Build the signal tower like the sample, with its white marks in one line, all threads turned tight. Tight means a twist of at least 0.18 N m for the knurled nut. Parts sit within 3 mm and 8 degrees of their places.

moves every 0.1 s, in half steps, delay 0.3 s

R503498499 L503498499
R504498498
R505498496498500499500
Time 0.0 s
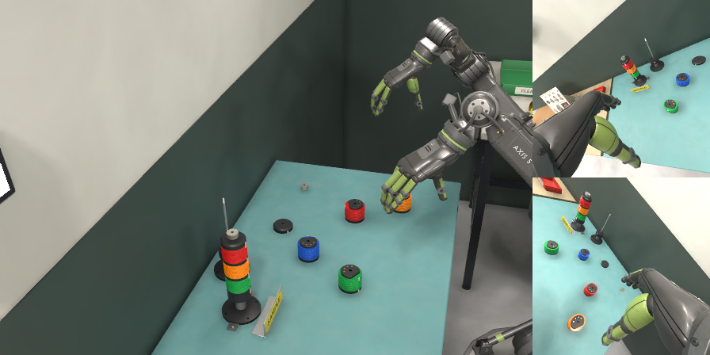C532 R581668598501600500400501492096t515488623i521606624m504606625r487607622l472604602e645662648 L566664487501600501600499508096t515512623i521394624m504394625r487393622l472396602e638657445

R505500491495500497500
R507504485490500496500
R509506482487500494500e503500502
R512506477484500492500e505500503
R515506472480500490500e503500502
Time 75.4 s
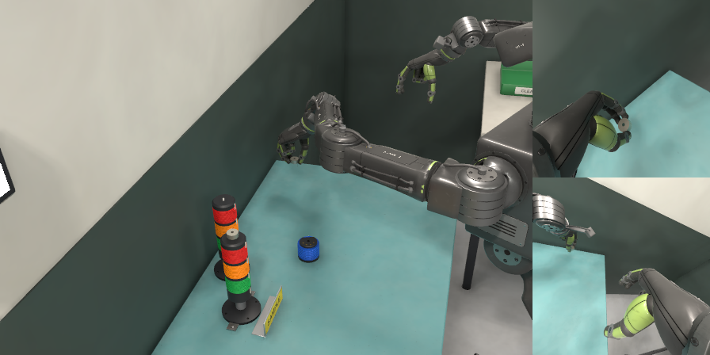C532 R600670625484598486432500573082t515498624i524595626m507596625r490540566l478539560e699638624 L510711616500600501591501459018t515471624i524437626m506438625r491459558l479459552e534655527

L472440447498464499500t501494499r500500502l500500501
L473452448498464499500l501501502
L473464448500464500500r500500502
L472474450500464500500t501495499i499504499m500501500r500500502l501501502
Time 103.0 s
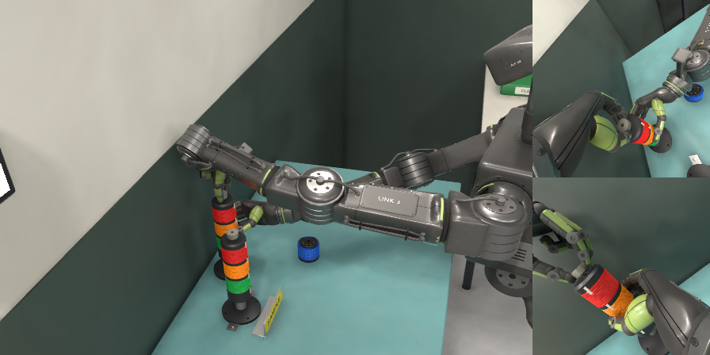C532 R464715538422521441440500580049t515515624i520579625m504580626r487579622l472588610e588698566 L463688538500600500486500401018t516471624i524437625m506438624r490458556l478458551e519651475

L506498499498464499500t500504500i500495500m500495500e485510437
L504498498500444500500t499505500i500492500m500493501r500502502l500501501
L506496499502428501500i499494500r500502506l501502505
L507498500502420501500t499502500r500500505l500501503
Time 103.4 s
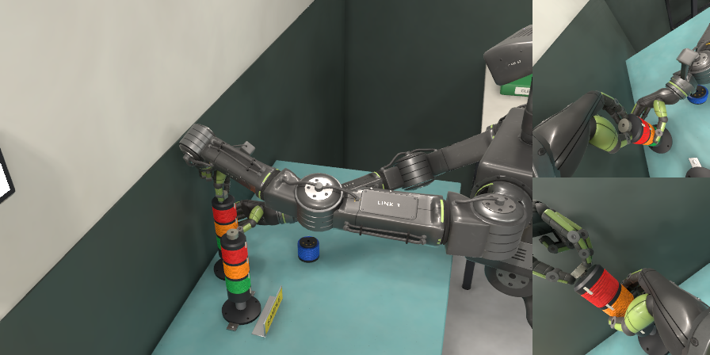C532 R464715538422521441440500580049t515515624i520579625m504580626r487579622l472588610e588698566 L463688538500600500495500400023t517474624i525436625m506436624r490458556l478458551e518652471

L506496501500416500500m500498500r500500504l501502505
L505496503501412498500t499500500r500500502l500500503
L504496500503410499500r500500502l500500502e502472508
L504498500502408501500r500500502l500500502
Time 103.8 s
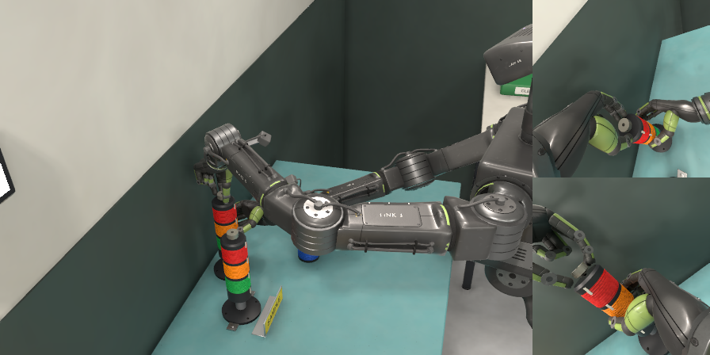C532 R464715538422521441440500580049t515515624i520579625m504580626r487579622l472588610e589697566 L463688537499600500547500412033t516478624i524429625m506430625r490459561l478459555e515652455

L503496499502406501500r500500502
L504496500500404500500r500500502
L504498500500402500500r500500502e515484582
L504498500500404500500l501501501
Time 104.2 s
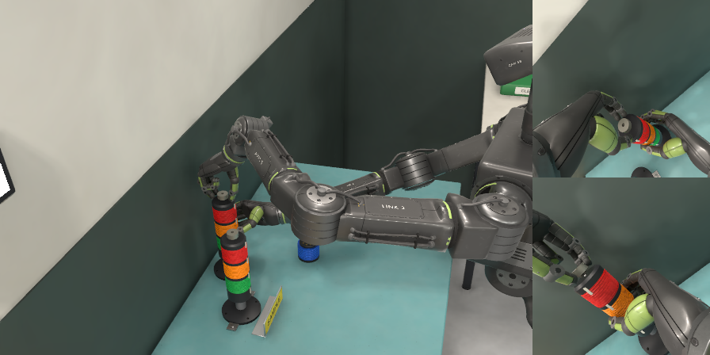C532 R464715538422521441440500580049t515515624i520579625m504580626r487579622l472588610e589698566 L463688537500600500592500461034t515478624i523429625m506429625r490459563l478460558e516647455

L504496500500406500500r500501501
L507500500500412500500
L507500500500446500500
hold
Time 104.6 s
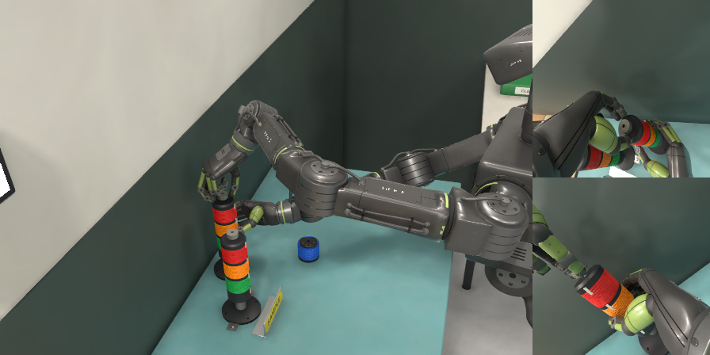C532 R464715538422521441440500580049t515515624i520579625m504580626r487579622l472588610e589697566 L463687537500600500595500531034t515478624i523429625m506429625r490459566l479461559e519643471

L504498498499496497500
hold
L506498501500500500500
hold
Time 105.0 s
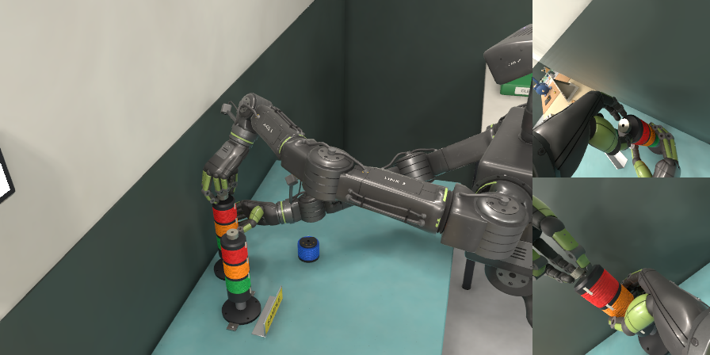C532 R464715538422521441440500580049t515515624i520579625m504580626r487579622l472588610e589697566 L464688537499600500580500560034t515478624i523429625m506429625r490460566l479461560e523645485

L504498500
L503498499500502500500t500495500i500504500m500504500
L503498499500504500500
L503498499500504500500i500504500m500505500
Rm500487497r502494499 L503498499500504500500t500496500i500505500m500505500
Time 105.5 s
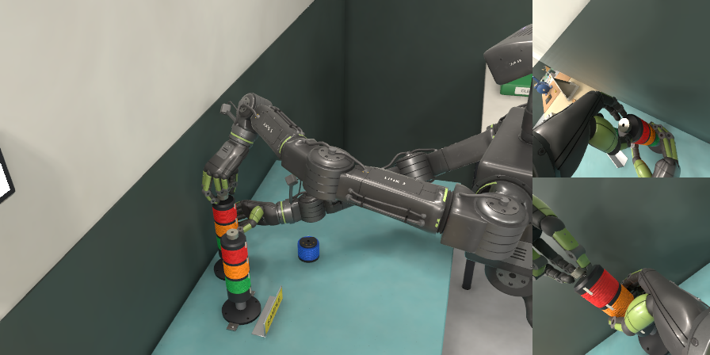C532 R464715538422521441440500580049t515515624i520579625m504580626r487579622l472588610e589697566 L464688537500600500580500560034t515478624i523429625m506429625r490460566l479461560e524645486

L503498499500508500500t500501500
L503496499500522500500t500498500i500501500m501500500e491492476
L503496499500540500500t501489497i499503498m500503498r500499498l500499498
L503496499500566500500t502476493i499510497m500509496r500500497l500500497
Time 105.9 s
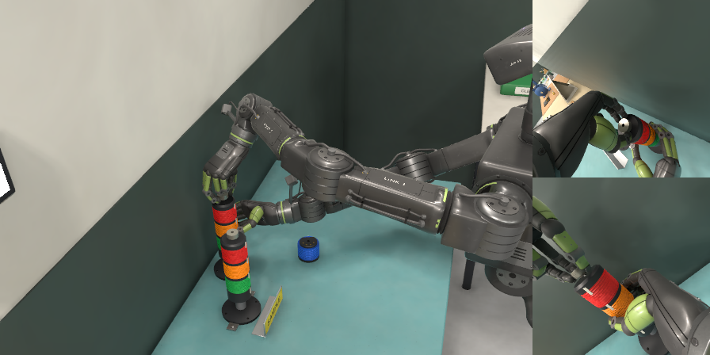C532 R464715538422521441440500580049t515515624i520579625m504580626r487579622l472588610e589697566 L464688537500600500582500558024t515474624i523434625m506434625r490460566l479461560e523645485

L502498501500584500500t503471490i498513496m499513495l501500497
L500496500500594500500t502474490r500500497l501500497
L500496500500596500500t502474490i498513495r500500497e487512419
L502498501500596500500t501475491i499513496m500510496l500500498
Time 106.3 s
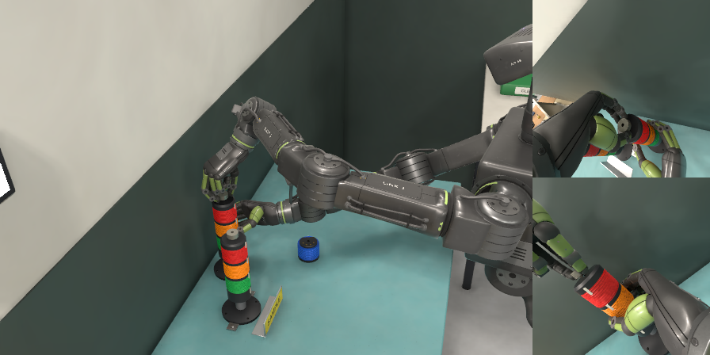C532 R464715538422521441440500580049t515515624i520579625m504580626r488579621l472588610e589697566 L464688538500600500595500531019t516471624i523436625m506437624r490460564l479461558e520643474

L501498503500594500500t500477492i499512496m500509496r500500497l500500498
L501498503502592501500t500478493i499511497m500508497l500500498
L501498503502590501500t500481494i498509498m500507498r500499497l500499498
Rt503540488i500478496r500494500 L502498501500588500500t500483495i498508498m500506498l500499498
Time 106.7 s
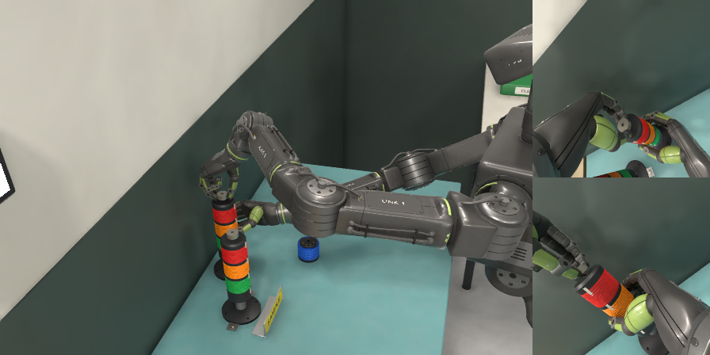C532 R464715538422521441440500580049t515515624i520579625m504580626r488579621l472588610e589697566 L464688537501600499592499461017t516470624i523437625m505438624r490460561l479461555e516646457

L502498504500586500500t500484495i499507498r500499498
L502498504501574498500t500486496i499507498m500505498r500499498l500499499
L505498503501556498500t499487496i499506498m500504498l500499499
L506498501500544500500t499488496r500499499
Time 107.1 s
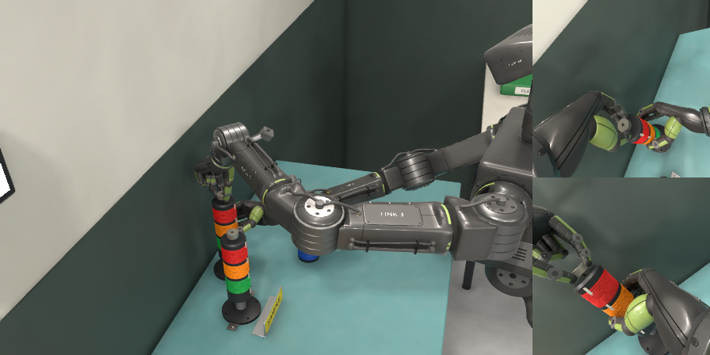C532 R464715538422521441440500580049t515515624i521579625m504580626r488579621l472588610e589697566 L463688538500600499548500412018t516470624i523437625m506438625r490459558l479460552e515652454

L504498500500538500500r499498499l500499499
L503498502500538500500t499486496
L505498503500528500500t500483495i499508498m500506498
L508498503t500481494i499509497m500507497
